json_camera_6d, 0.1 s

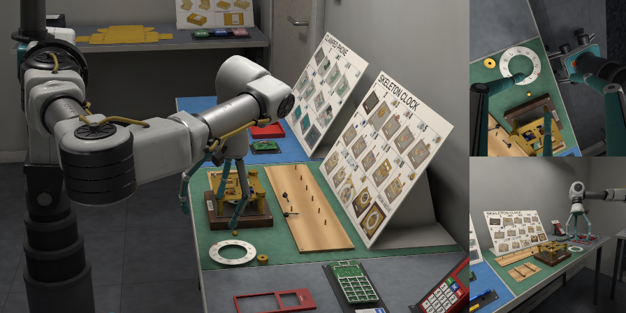R -43 103 1296, -20 82 54, -70 -50 50, 96, tips 0 -55 203, 46 27 203, -47 27 203. Camera 683, -1 -92 -38
{"arm": {"position": [-0.043, 0.103, 1.296], "rotation": [-0.683, 0.282, -0.674, -0.704, -0.501, 0.504], "gripper": 0.096, "thumb": [0.000, -0.055, 0.203], "index": [0.046, 0.027, 0.203], "middle": [-0.047, 0.027, 0.203]}}

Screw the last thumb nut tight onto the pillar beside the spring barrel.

{"arm": {"position": [-0.043, 0.103, 1.296], "rotation": [-0.682, 0.283, -0.674, -0.704, -0.501, 0.503], "gripper": 0.174, "thumb": [0.000, -0.094, 0.200], "index": [0.083, 0.048, 0.200], "middle": [-0.083, 0.048, 0.200]}}
